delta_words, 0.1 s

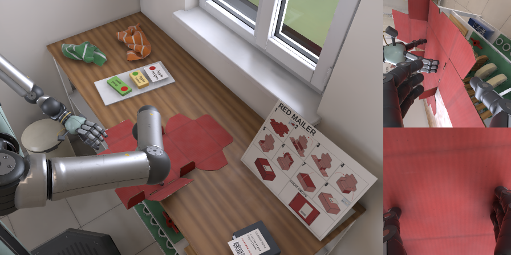R -164 1162 778, 1 100 2, -59 -1 81, 126, tips 0 -82 141, 23 78 144, 0 78 144, -23 78 144. L -379 1121 874, 78 46 -42, -41 89 22, 73, tips 0 46 144, 23 -45 147, 0 -45 147, -23 -45 147. Base. Camera 1176, 0 76 65, 100 0 0

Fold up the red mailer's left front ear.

R left 5 down 13 near 6 tipleft 1t500510505i500495502m500495502r500497501 L right 5 down 24 near 21 tipaway 0 open 1t500500500i500500500m500499500r500500500 B500500500
